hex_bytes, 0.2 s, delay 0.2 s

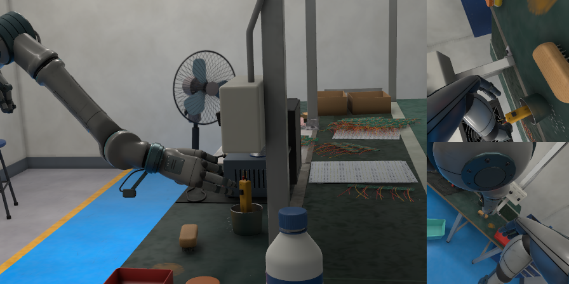R -463 164 1236, 0 100 0, 99 0 -13, 93, tips 15 -10 122, 21 103 119, 4 105 123, -13 105 119, -28 101 98. L -9 366 1301, 71 42 56, -63 1 78, 60, tips 15 -10 122, 24 -85 123, 7 -85 123, -8 -31 78, -18 -33 70. Camera 492, -1 21 98, 100 5 0

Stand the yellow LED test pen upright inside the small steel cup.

8008008008008008000008008008008008008008008008008008008008008008007E88097D28008008005AF800800800800800800800800800800800800800800800
